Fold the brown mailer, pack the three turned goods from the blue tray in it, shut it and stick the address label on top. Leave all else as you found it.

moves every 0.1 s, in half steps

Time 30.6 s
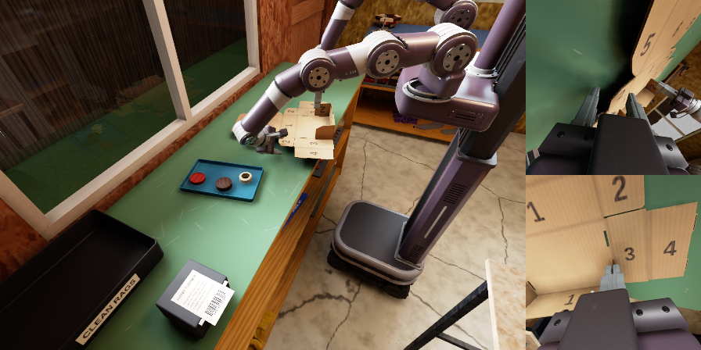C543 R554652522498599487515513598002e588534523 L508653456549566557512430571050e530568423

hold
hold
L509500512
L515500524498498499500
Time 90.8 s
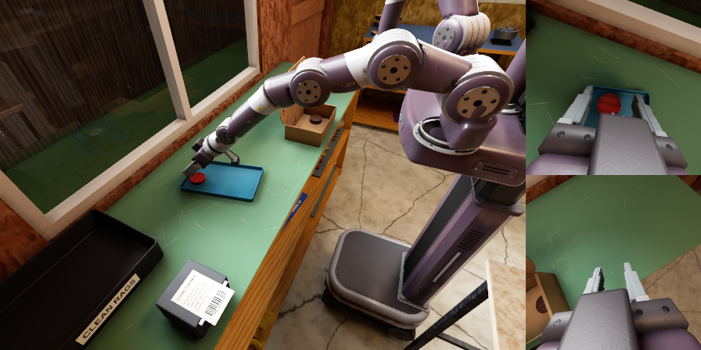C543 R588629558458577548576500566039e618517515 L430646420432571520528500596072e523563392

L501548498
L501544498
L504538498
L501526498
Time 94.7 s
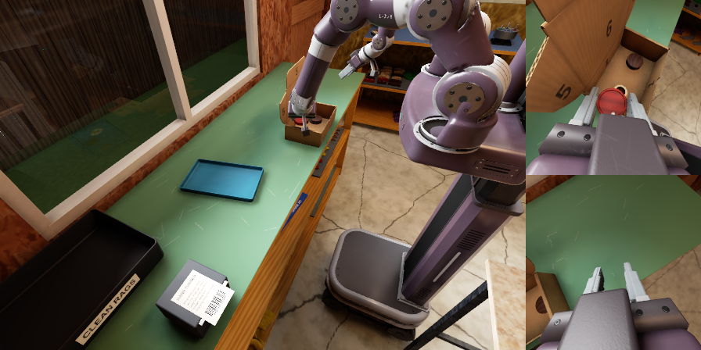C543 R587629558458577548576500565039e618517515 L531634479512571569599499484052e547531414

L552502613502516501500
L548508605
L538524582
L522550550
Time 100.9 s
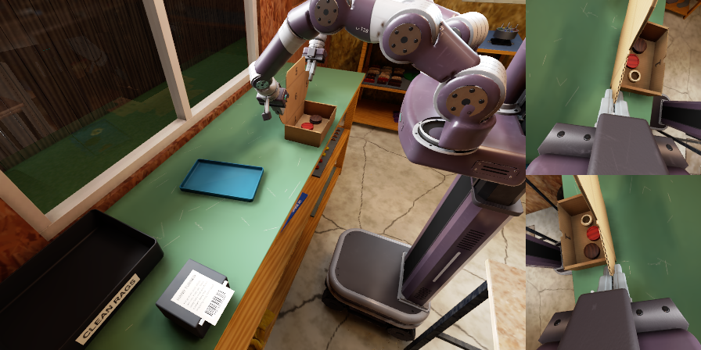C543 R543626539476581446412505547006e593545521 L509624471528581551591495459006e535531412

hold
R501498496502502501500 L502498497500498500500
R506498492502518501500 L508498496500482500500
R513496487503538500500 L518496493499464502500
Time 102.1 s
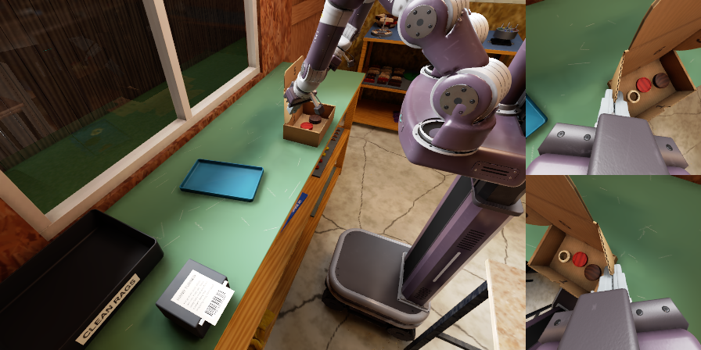C543 R549625530445582489485503599006e600516511 L519624472475583550588497548006e554514419

R501498476503544500500 L521498509499456502500
R501498473503544502500 L520498510502454504500
R500502470505550506500 L523502513506450509500
R502504468506554512500 L526504512506446515500
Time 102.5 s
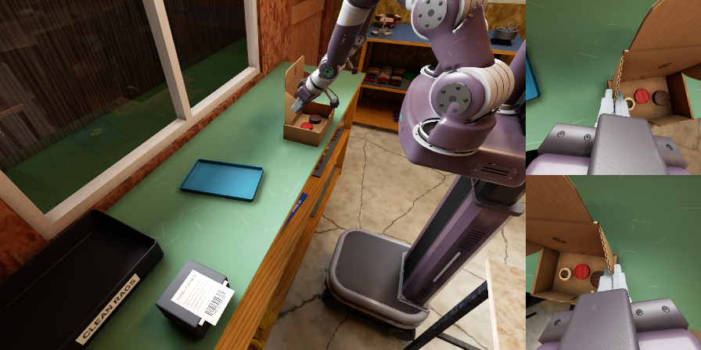C543 R549625525443581510519501598005e597512504 L524624474457582539566499575006e564515425

R506508466507556520500 L528508509508444519500
R509512469509552527504 L528512506513446525500
R513518477513534533500 L524518501518464532500
R511522486515518537500 L517522498522482537500
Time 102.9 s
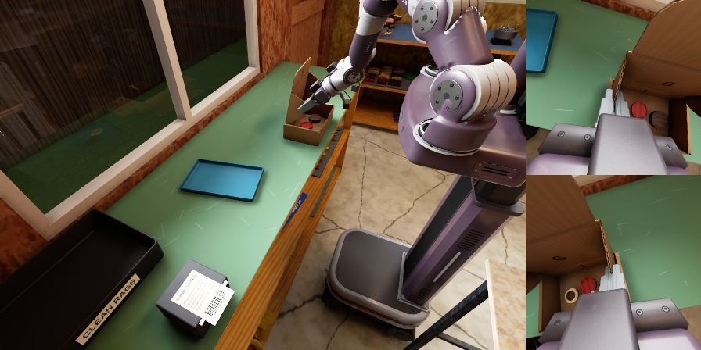C543 R551628520437568537552502585002e587520500 L529627476433569526535499593006e576523436

R506524492518506539500 L510524497522494540500
R500526497521502539500 L501528498521498541500
R496528499522500540500 L497530500522500544500
R493528502522498540500 L494530501520502543500
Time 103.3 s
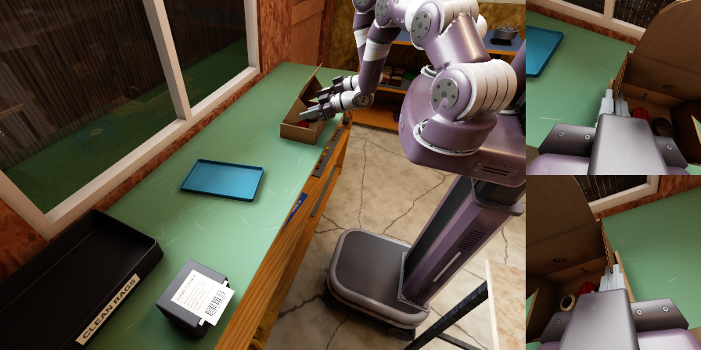C543 R551634520422542546553506585002e583544507 L530633476416543533534495594006e582541444

R494526505523496533500 L490526500515506539500
R492520507522492524500 L486522499510510533500
R492510507515492514500 L487514497503510522500
R494502505509494504500e570496445 L491504498499506512500
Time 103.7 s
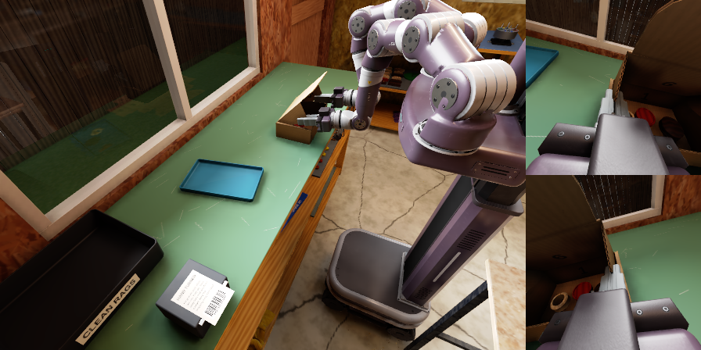C543 R549639521413520546547504588002e586562511 L527637477411520540540497591006e581558446

R496498502 L494500498
hold
hold
hold
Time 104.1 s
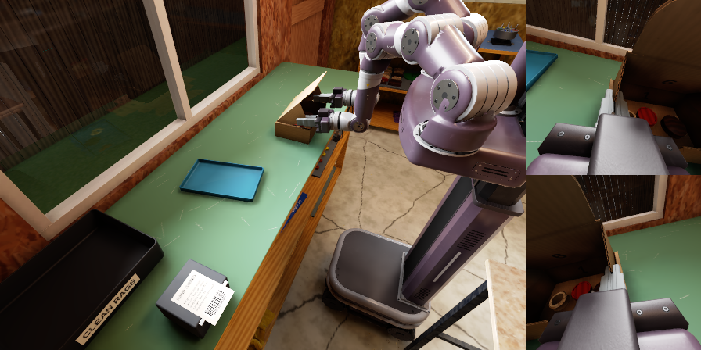C543 R549639522413519545546503589002e594560503 L526637476411519541541498591006e580559445

hold
L501498498
L502498497500500500540
L504498495500500500540
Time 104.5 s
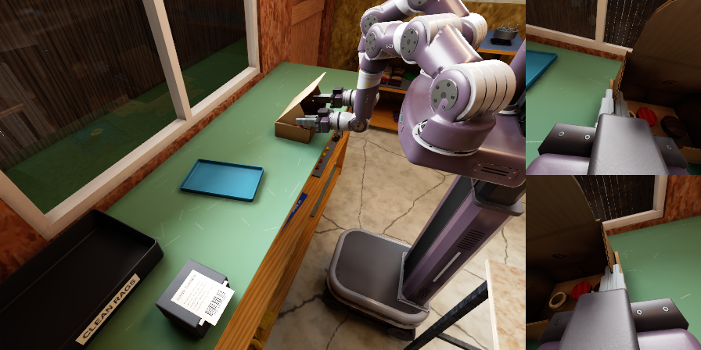C543 R549639522413519545546503589002e594560503 L526638477411519541541498591011e580559445

L510498493500500500540
L525496487500500500518
L538496476498502499500
L537496465494504498500
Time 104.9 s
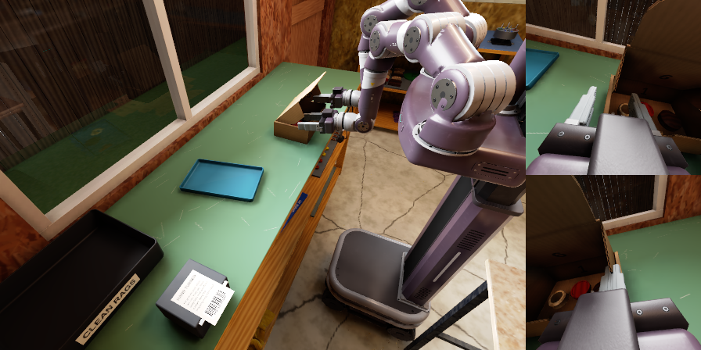C543 R549639522413520545546503589002e593560503 L531638474411520541542499591060e584558446

L519490452485510493500
L489482436471522488500
L464466432464534485500
L448444443464544485500
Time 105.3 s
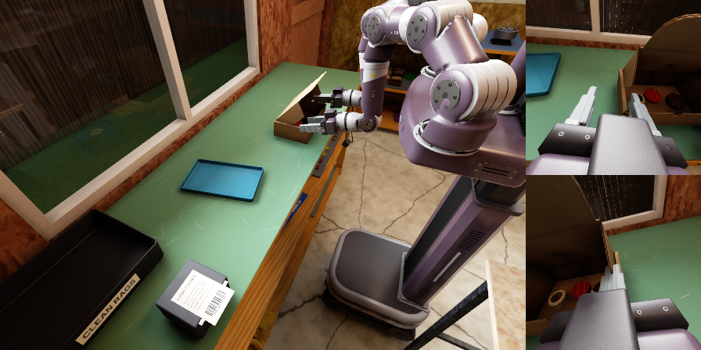C543 R549639522413519545546503589002e593560503 L530634463420535549556511582060e575545441

L446422461470552487500
L458406483480558490500
L475394503482560497500
L493388520477556507500
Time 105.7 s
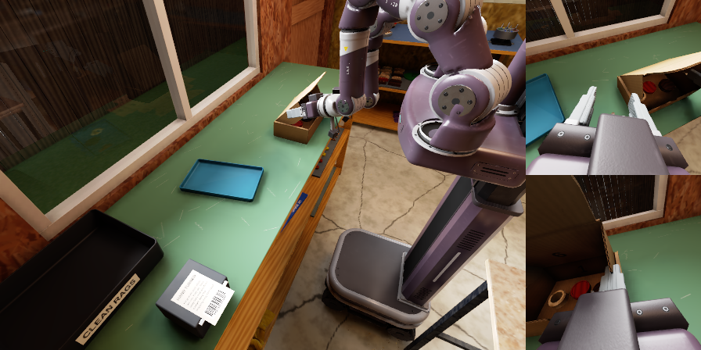C543 R549639522413520545546503589002e594560503 L521615459447550568584519551060e554518417

L508394539468554516500
L520420563461552521500
L527452583460550522500
L533482601462552524500
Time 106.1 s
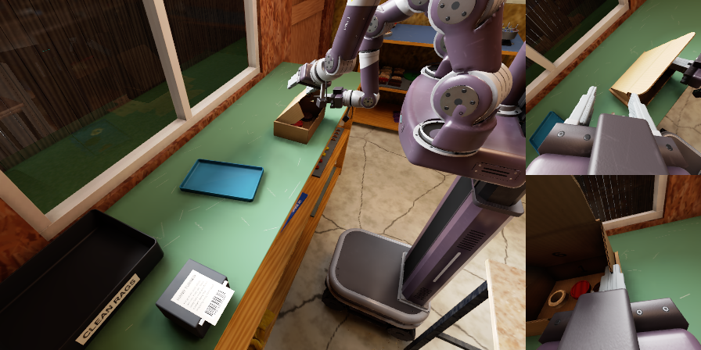C543 R549639522413519545546502589002e593560503 L525599471466563570591539510060e564500408

L540500606464552520500
L543508598468548516500
L543512578474540511500
L543520543482526501500
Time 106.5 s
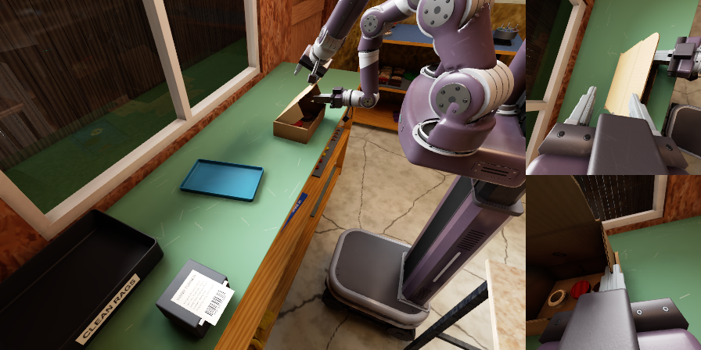C543 R549639522413520545547502588002e593560503 L533601492480576562582547468060e567503418

L539530512486514492500
L532542494489506484500
L523554490492500481500
L513560493493500482500
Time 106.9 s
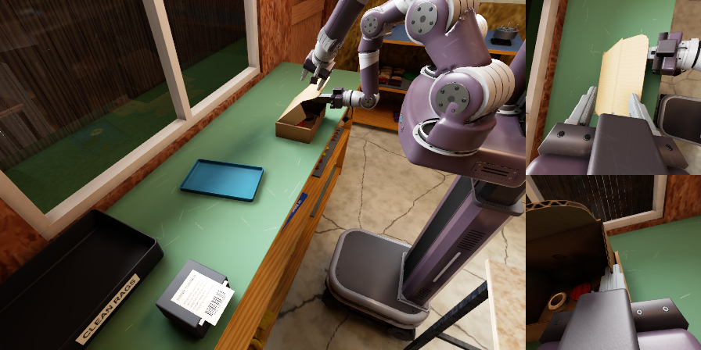C543 R549639522413519545546503588002e594561503 L540609493491583556584537459060e566507423

L502558497495500486500
L493552502497500490500
L490544503
L492530501500500497500
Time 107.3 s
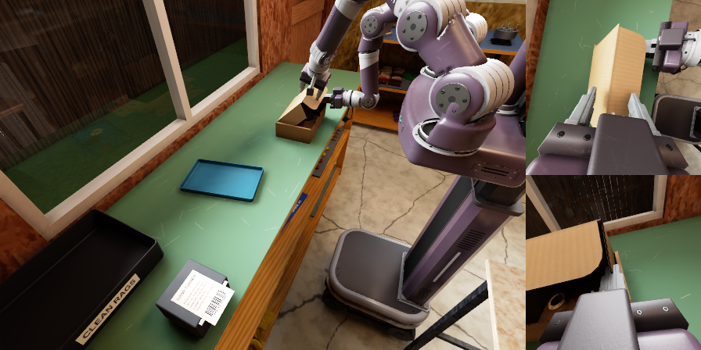C543 R549639522413518545546503589002e594561503 L539619494497584553586530458060e562515427

L496516499498498496500
L501504496496498492500
L503498490495500486500
L504492485493500482500
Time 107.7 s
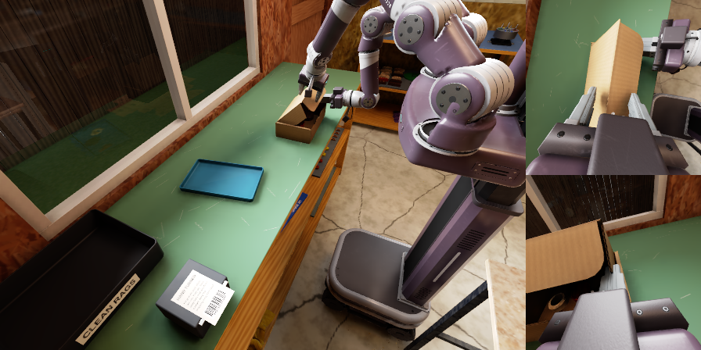C543 R549639522413519545546503589002e594560503 L538620493501586551587524458060e560516427

L502492484492500484500
L503496487494500491500
L502500491498500496500
hold
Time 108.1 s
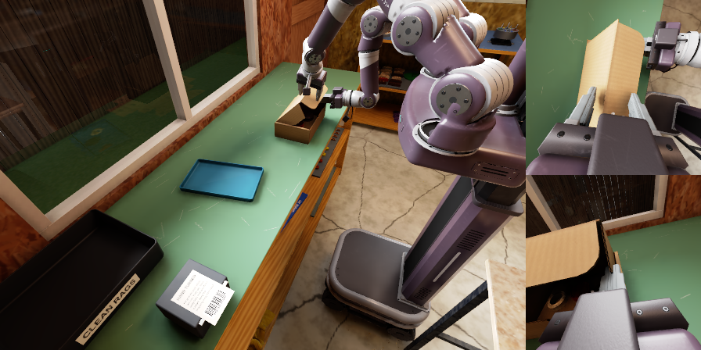C543 R549639522413519545546502589002e594560503 L539619492508587548589516457060e559516426

hold
R501496498500500500536
R505496496
R523496487
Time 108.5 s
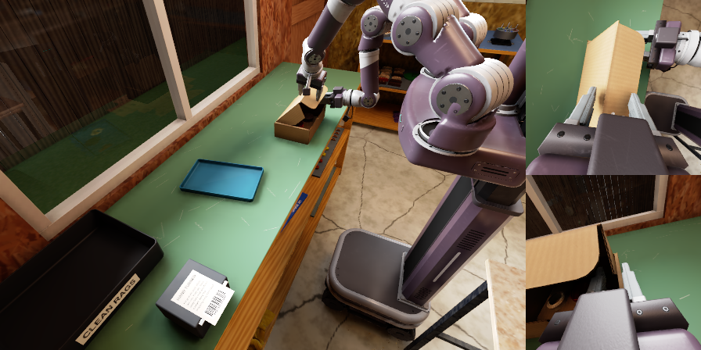C543 R549639522413520545546502589038e594560504 L539619492508587548589516457060e559516426

R540496480
R551496483503502500500
R554494496505506496500
R551490529513510483500
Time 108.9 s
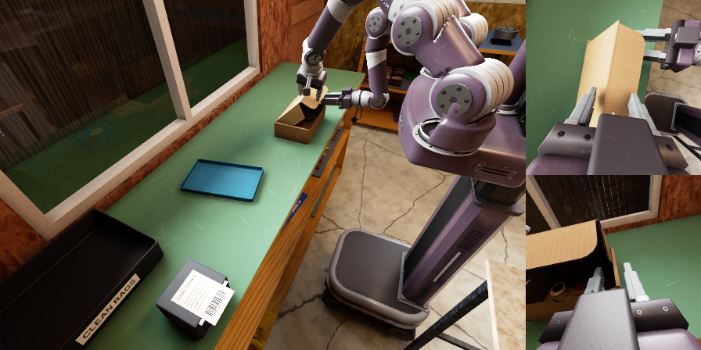C543 R559638520414520547548500588038e600560506 L539619492508587548589515457060e559516426

R541484564521512466500
R517474586520510447500
R492462592517504432500 L501502496
R461458584509494426500 L503506492
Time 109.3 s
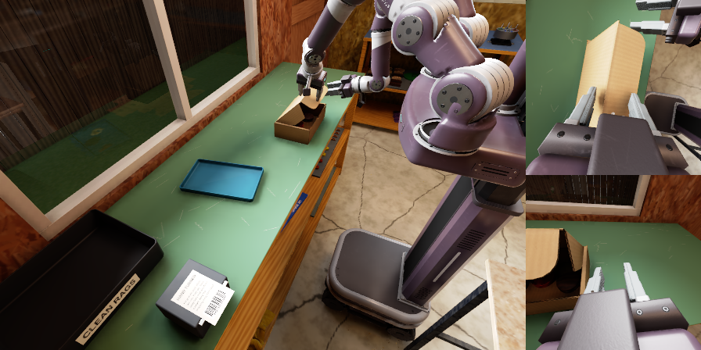C543 R563634536427540556547470583038e603542508 L539620492508587548589515457060e558516426

R434462570499484426500 L503512490500500503500
R407470552491478430500 L503514490502500504500
R395478535489474436500 L506516489
R398490508489472446500 L504512491
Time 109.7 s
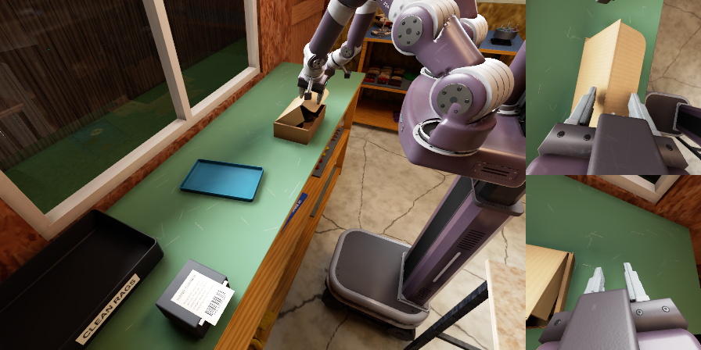C543 R544628549449573544514456589038e595523501 L540622490507587549589517457060e558517427

R405498485490470454500 L503508492
R425502476493474467500e440504499 L502504494500500503500e500502500
R453504472494480478500e451500505 Le500504500
R470510467495484486500e463502502 Le501502498
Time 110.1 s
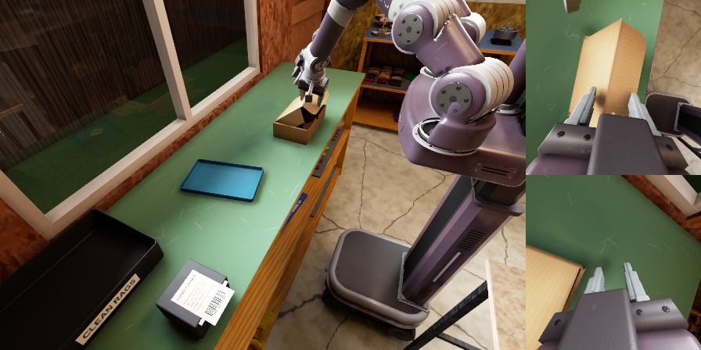C543 R528629545463587531486461591038e584523500 L540624489506587549589518457060e559517427

R470508467496486492500e475510493
R469506468496486492500e479514491
R470506470496486492500e480518490
R460512457495480486500e472524484
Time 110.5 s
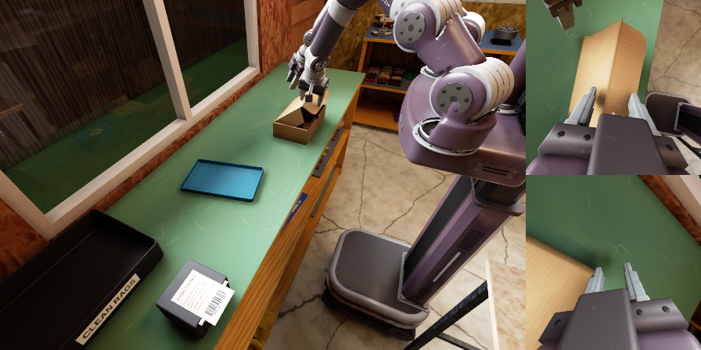C543 R522631539466591525474465590038e579526498 L540624489506587549589518457060e559517427

R441518429491468478500
R430524404491458473500 L500500497
R435524390490456470500
R451520397492460474500
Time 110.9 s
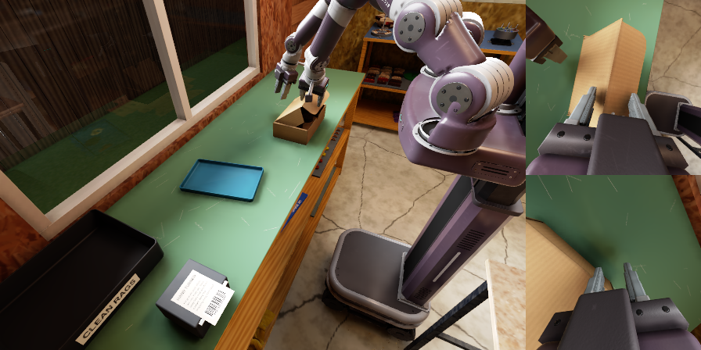C543 R509636521479597512445479581038e569535490 L540624489506587549589518457060e559517427

R468514420493470482500
R482508451496482489500
hold
R499500494
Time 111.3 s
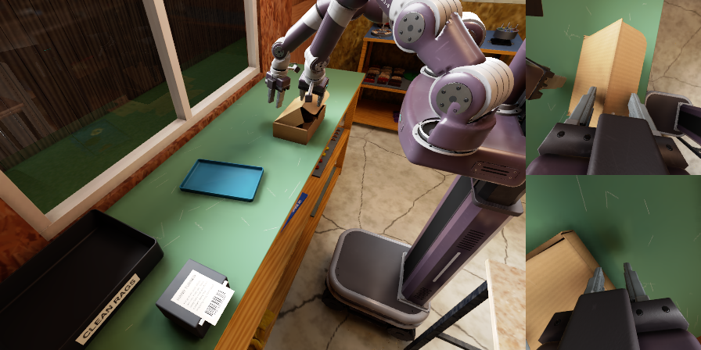C543 R504639509488599506431487572038e565541485 L540624489506587549589518457060e559517427

hold
hold
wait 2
R503496500
hold
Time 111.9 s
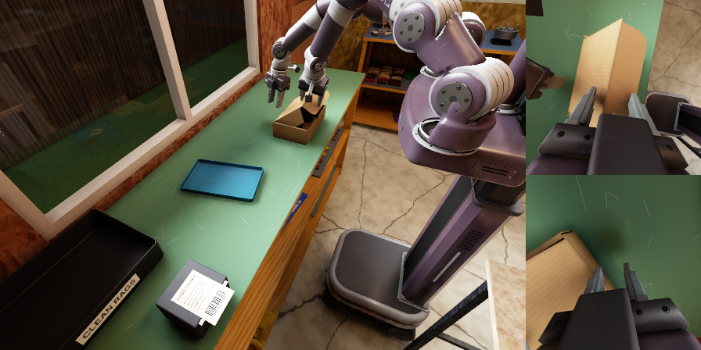C543 R504638509487599506432487572038e565541485 L540624489506587549589518457060e559517427

hold
hold
R501514498500502500500
R501532498500504500500
R501542498500504500500
